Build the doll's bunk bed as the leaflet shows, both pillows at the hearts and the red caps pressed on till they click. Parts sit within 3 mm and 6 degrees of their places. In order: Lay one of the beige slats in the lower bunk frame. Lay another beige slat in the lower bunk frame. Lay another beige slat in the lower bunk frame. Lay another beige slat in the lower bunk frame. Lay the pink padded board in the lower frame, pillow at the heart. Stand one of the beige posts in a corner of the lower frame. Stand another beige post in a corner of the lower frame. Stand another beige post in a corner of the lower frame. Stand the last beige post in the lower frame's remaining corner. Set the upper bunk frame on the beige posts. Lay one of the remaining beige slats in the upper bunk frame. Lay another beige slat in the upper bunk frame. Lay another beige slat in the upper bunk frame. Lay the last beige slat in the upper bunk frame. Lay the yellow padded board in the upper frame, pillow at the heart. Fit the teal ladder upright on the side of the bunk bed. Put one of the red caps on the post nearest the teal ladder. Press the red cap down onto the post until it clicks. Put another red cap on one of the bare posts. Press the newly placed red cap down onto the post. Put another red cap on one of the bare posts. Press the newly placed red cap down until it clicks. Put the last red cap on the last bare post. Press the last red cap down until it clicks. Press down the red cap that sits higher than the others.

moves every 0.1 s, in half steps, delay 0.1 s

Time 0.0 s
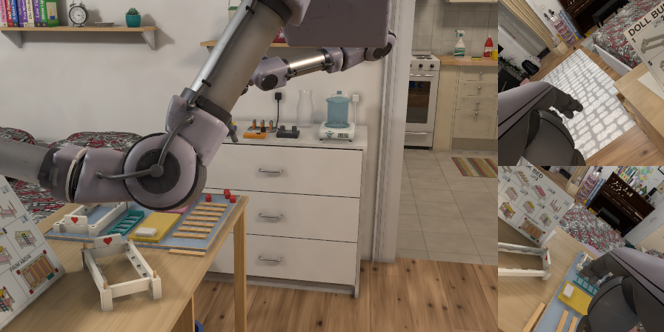C517 R475583601500600500402500520096t515488623i526605624m505606625r484606622l460602603e579521613 L371590418500600500598500480096t515512623i526395624m505394625r484394622l460398603e474550417

hold
Rm500498500
Rm500481499r501490501l500498501
Rm500456485r504458494l505476507
Rm500444462r505437467l511447495
Ri500499500m500458456r504448447l512439467
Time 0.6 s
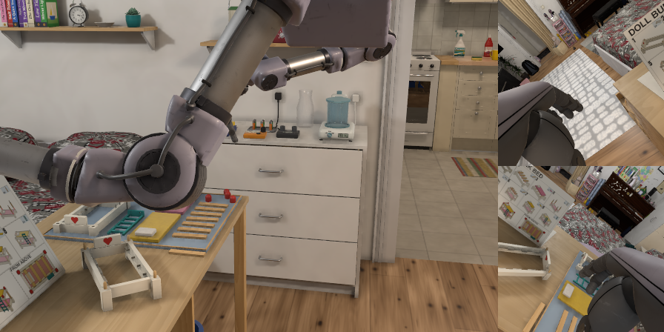C517 R475583601500600500402500520087t515488623i526605624m505574618r486579621l463588609e579521613 L371590418500600500598500480096t515512623i526395624m505394625r484394622l460398603e474550417

Rm500481468r501476456l507460453
Rr500495478l502488465
Ri500501500m500499493r500499493l499502484
Rm500500495r500500495l500501494
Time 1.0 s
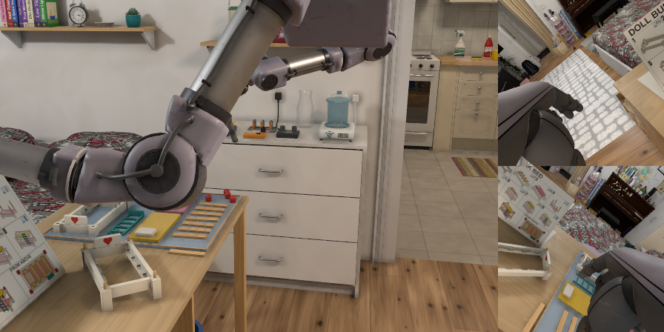C517 R475583601500600500402500520071t515488623i526605624m505543578r489539570l473537563e579521613 L371590418500600500598500480096t515512623i526395624m505394625r484394622l460398603e474550417

R500506500e500506500 L500506500
R500520500r500501498e500520500 L500520500e500520500
R500536500l500500499e501538498 L500536500e500536500
R500544500e501550496 L500544500e500544500
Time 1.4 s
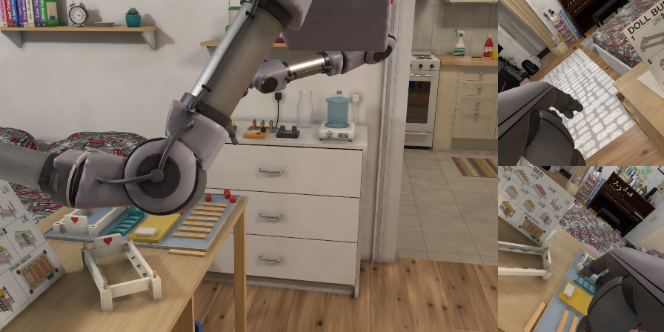C517 R475587601500600500402500520072t515488623i526605625m505544574r489540566l473537560e579525612 L371594418500600500598500480096t515512623i526395624m505394625r484394622l460398603e474554417

R500542500e500544500 L500542500e500544500
R500532500e498530506 L500532500e500536500
R500514500e498510506 L500514500e500518500
Re499502502
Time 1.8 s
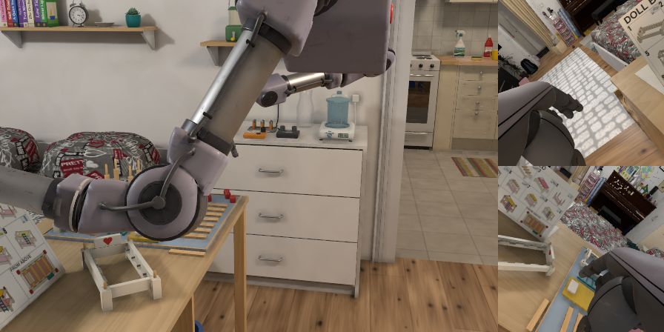C517 R475593601500600500402500520072t515488623i526605625m505544574r489540566l473538560e579531613 L371601418500600500598500480096t515512623i526395624m505394625r484394622l460398603e474561417

hold
hold
L501498503
Rt500503501i500496501 L496486517502502508500
Rt500507501i499493501 L492470533505506518500
